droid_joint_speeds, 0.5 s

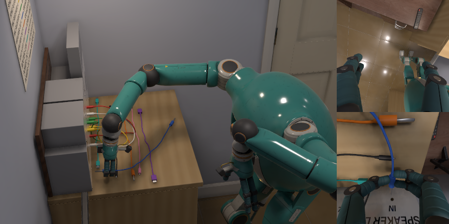R joints 105 53 -80 76 86 -77 -30, 636 -185 36, 15 -3 -99, 23 97 1, 5, tips 0 -13 130, 12 9 131, -12 9 132. L joints 110 101 -54 123 -61 105 -35, 366 311 261, 0 0 -100, 0 -100 0, 126, tips 0 75 145, 12 -74 147, -12 -74 147. Torso joints 403. Base. Camera 980 1171 1305, -33 -74 -58, -91 42 -1

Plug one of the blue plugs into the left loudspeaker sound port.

[0.00, 0.00, 0.01, -0.03, -0.01, 0.02, -0.12, 1.00, 0.000, 0.000, 0.000, 0.000, 0.000, 0.000, 0.000, 0.000, 0.000, 0.00, 0.00, 0.00, 0.00, 0.00, 0.00, 0.00, 0.00, 0.000, 0.000, 0.000, 0.000, 0.000, 0.000, 0.000, 0.000, 0.000, 0.000, 0.000, 0.000, 0.000]
